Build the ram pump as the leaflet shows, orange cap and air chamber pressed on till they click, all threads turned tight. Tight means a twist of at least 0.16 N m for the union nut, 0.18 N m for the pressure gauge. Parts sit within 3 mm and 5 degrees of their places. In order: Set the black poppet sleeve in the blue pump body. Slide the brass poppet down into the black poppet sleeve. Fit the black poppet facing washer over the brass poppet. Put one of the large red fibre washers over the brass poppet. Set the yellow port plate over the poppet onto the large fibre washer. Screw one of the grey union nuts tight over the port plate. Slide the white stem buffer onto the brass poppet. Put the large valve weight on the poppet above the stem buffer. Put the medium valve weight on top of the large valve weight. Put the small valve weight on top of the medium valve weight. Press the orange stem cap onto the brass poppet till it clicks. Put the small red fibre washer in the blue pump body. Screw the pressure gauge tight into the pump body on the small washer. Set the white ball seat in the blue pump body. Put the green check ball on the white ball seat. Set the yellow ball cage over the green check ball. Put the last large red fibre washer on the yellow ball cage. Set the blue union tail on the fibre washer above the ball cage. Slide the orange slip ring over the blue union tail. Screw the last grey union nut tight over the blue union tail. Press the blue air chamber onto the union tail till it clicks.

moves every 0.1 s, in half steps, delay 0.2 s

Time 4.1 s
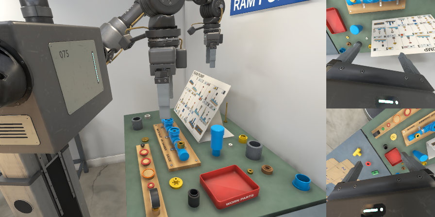C523 R501540345500600500509500600110e472434298 L550536449500600500509500600110e497457482

hold
B495500500
B483500500
B467500500
B455500500
B448500500
B448500501
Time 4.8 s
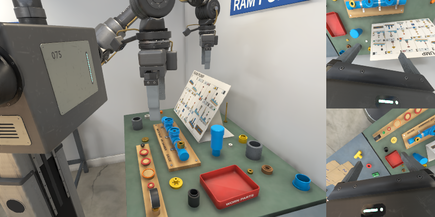C523 R493541345499600500509500600110e465434298 L542537450499600500509500600110e490457483

B455500501
B468500500
B483500500
hold
L508504499
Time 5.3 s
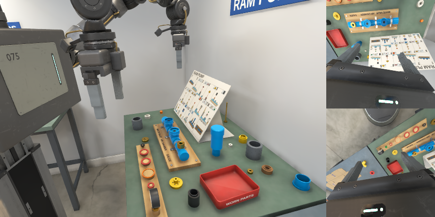C523 R467540348501600500509500600110e440434300 L516535452501600500509500600110e465457485

hold
hold
hold
R496496501 L496496501
R500490500e500490500 L500490500e500490500
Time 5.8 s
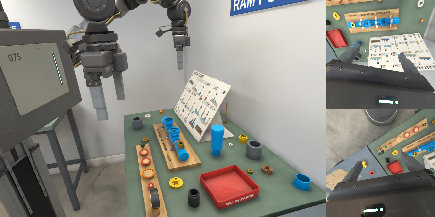C523 R469540348500600500509500600110e439434301 L517536452500600500508500600110e464457485

R504474499e500474500 L502476500e500474500
R502458500e498460498 L502458500e500458498
R498446500e493452497 L498444500e497452496
R496448499e495454497 L498446498e498452498
R498452498e498454498 L498452498e500454498
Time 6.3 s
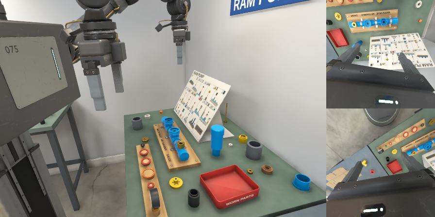C523 R469534348500600500509500600110e439430300 L517530452500600500508500600110e464452485

R502460500e502458502 L502460500e502458500
R502458502e500458502 L502460500e500458500
R502458502e500458500 L502458500e500458500
R500458500e500458500 L498458500e500458500
R498468498e507462503 L498466500e503464504
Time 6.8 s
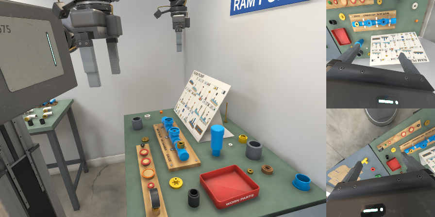C523 R468522348500600500509500600110e438418300 L517518452500600500508500600110e464441485

R498482498e509474503 L498482500e505476505
R500496500
hold
L502500500
hold
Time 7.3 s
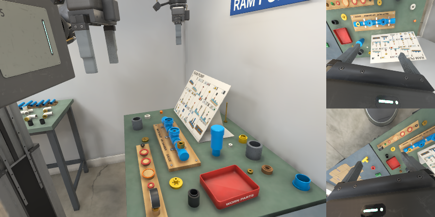C523 R468516348500600500509500600110e440410301 L517512452500600500508500600110e464433485

hold
hold
L499498504
L498498512
L495496523500500498500
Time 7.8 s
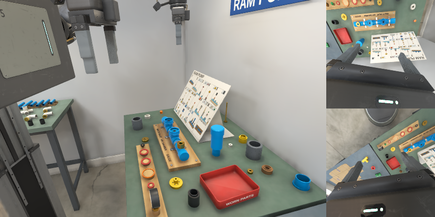C523 R468516348500600500509500600110e440410301 L517512452500600500509500600110e464433485

L491494534
L486494543500502498500e472492527
L482494551499502496500e464490532
L477494560499502496500e457492539
L471496565499502496500e452496546
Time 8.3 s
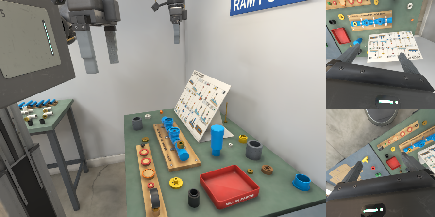C523 R468516348500600500509500600110e440410301 L515511460502600500509500600110e460433490

L468500570497504496500e449500548
L460504573495504497500e442504555
L454510572495506497500e436510558
L448518569493508497500e432516561
L441528562490510498500e428526561
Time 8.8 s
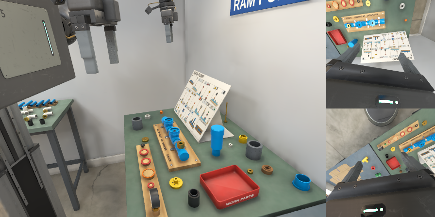C523 R468516348500600500509500600110e439410300 L507511478505600497512502599110e447432502

L437538552488512498500e427536564
L433548540484514498500e427548564
L433556522481516497500e430556561
L434564506477520495500e432568559
L440566491475522494500e439578554
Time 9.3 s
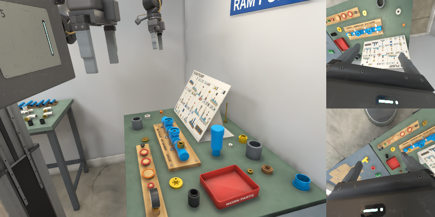C523 R468516348500600500509500600110e439410300 L491521491507599485523513596110e429440519

L453562481477520493500e449584548
L468552479478516491500e457580539
L483544478480510491500e468576529
L495540479480508491500
L502538473482508491500e487576520
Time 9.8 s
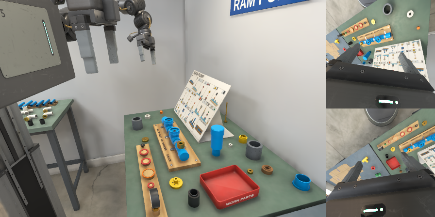C523 R468516348500600500509500600110e439410300 L479536489509593463540530587110e414460532

L507536465482510489500e496580515
L513534453482512489500e506576511
L518532443482516489500e521576505
L520528434484520488500
L525524425488522486500e542568496
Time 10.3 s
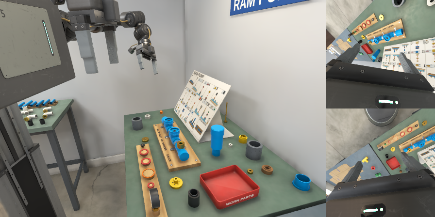C523 R468516348500600500509500600110e439410300 L480546479513584447551540576110e412480537

L524520421490524487500e551560490
L526512417492528487500e562544484
L528506415492530485500e572534481
L526500415496532484500e571526475
L522498416500532484500e575514472
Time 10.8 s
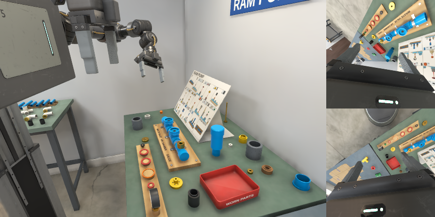C523 R468516348500600500509500600110e439410301 L486551460509577437570540559110e424496535

L520494420502532484500e578500470
L519490426506532483500e578492466
L516486433507532481500e575482464
L515486439509532480500e574468465
L514486447513532482500e567458460
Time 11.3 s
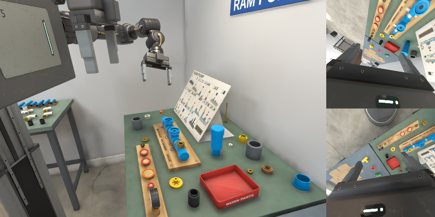C523 R468516348500600500509500600110e439410301 L492550439502577436589528535110e443499527

L513486455515530481500e563452460
L513484464517528481500e554444457
L512486474520526483500e549440460
L509486482520526483500e539434464
L505490493522524485500e532432461
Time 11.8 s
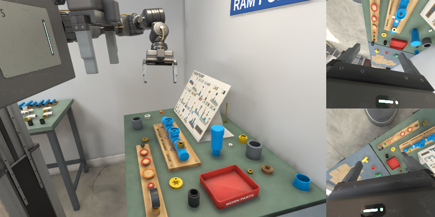C523 R468516348500600500509500600110e440410301 L495546427499584446599509512110e460488517

L501494506525522488500e527434462
L497498519527520492500e521436464
L492500528529518494500e515440467
L491500536530518495500e511440468
L490500540528516498500e506444471
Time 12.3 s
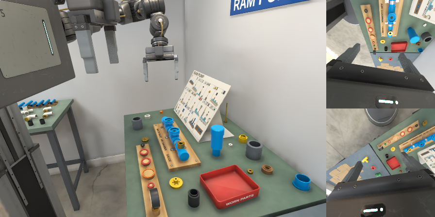C523 R468516348500600500509500600110e439410301 L496545428499594465600498492110e468472507

L492498542526512498500e502448473
L494494541524510498500e500452476
L496492539522508499500e499458480
L497492535518506499500e497464482
L498492529516506500500e498470484
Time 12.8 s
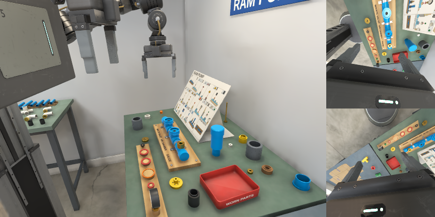C523 R468516348500600500509500600110e439410301 L494544438499599488598498480110e469458500

L497492523512504498500e496476488
L497494519510502498500e497482490
L498496512506502499500e497486494
hold
L500500502
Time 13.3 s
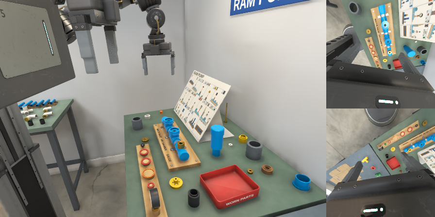C523 R468516348500600500509500600110e439410301 L494542445500600499597500476110e468451497

hold
hold
hold
hold
B500500505
B500500514
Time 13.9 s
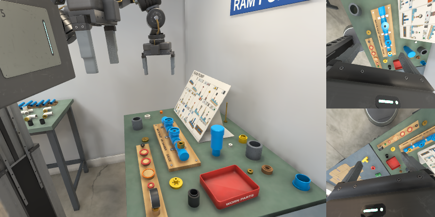C523 R468516348500600500509500600110e439410301 L494542445500600500597500475110e468450497

B500500526
B500500536
L499500504 B500500545
R499498504 B500500553
B500500561
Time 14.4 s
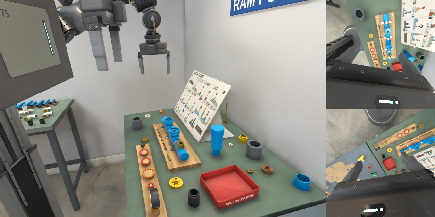C523 R471516355500600500500500600110e445410305 L488542455500600500599500484110e460450503

L498500500 B500500567
R500500500 L498500500500498500500 B500500573
B500500577
R498500502 B500500579
L498498500 B500500580
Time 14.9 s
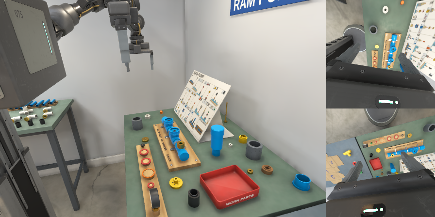C523 R474516379500600500476500597110e460410323 L466542480500600500600500509110e429450519

L498498500 B500500580
B500500579
B500500575
B500500571
B500500566
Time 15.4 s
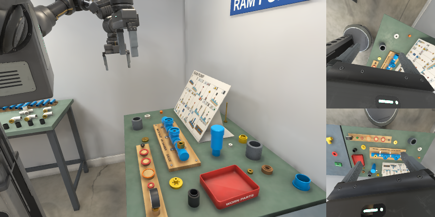C523 R470516408500600500448500585110e474410350 L432542502500600500592500538110e385450528

B500500558
R502500498 B500500551
L502500498 B500500543
B500500533
R502500498 L504500497 B500500523
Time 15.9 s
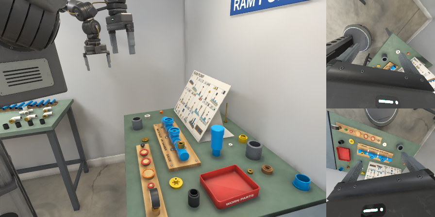C523 R461516428500600500430500572110e478410374 L403542511500600500581500558110e350450525

B500500513
R504500497 L504498497500502502500 B502500504
B510500500
B522500500
B534500500
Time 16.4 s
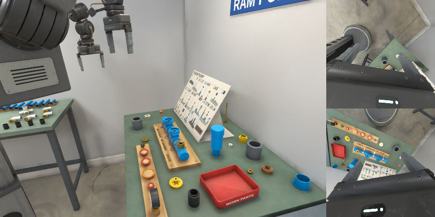C523 R458516433500600500426500567110e478410382 L396542512500600500578500562110e340450523

L508506511 B545500500
B554500500
B560500501
B563500501
B564500501
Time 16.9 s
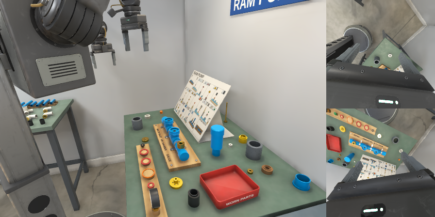C523 R474516450500600500426500567110e492410396 L411542530500600500578500562110e353450538

B564500501
B559500501
B554500501
B546500501
B537500501
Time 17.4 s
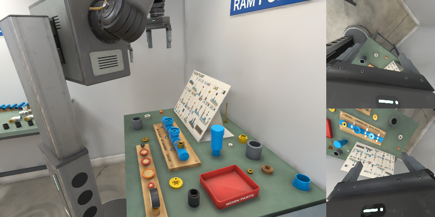C523 R497517476500600500426500567110e514410422 L434542555499600500578501562110e376450563

B525500500
B513500500
B503500497
B499500488
B499500475
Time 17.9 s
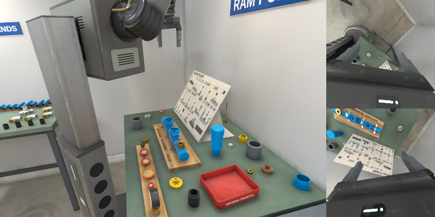C523 R507517487500600500426500567110e526410435 L444543566499600500578501563110e387450576

R501500496 B500500463
L508502501500500500500 B500500452
B500500443
R504500497 L504500497 B500500435
B500500429
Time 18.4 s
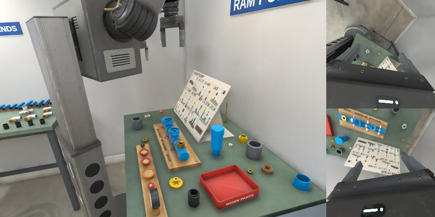C523 R512516476500600500435500576110e526410424 L459542562500600500585500552110e402450579

L499496496 B500500426
B500500424
B500500423
B500500424
B500500428
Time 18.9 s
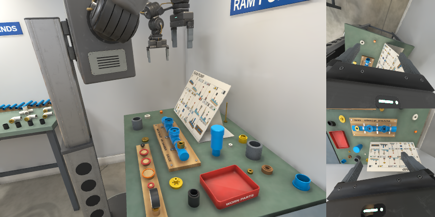C523 R520516450500600500458500591110e520410398 L493542548500600500596500527110e441450580

B500500434
B500500442
B500500451
B500500461
L499502504 B500500473
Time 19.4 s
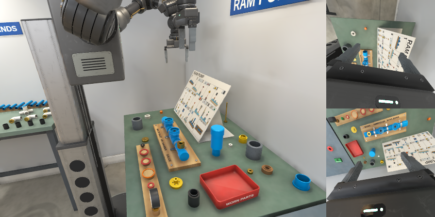C523 R522516426500600500481500598110e508410375 L520542527500600500600500503110e479450570

R499500504 B500500485
L496500503
hold
hold
hold
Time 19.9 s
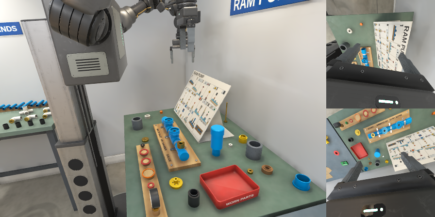C523 R521516419500600500488500599110e502410368 L526542520500600500600500495110e491450565

L500500500
hold
hold
hold
R504508485e516512483 L514500496500498500460
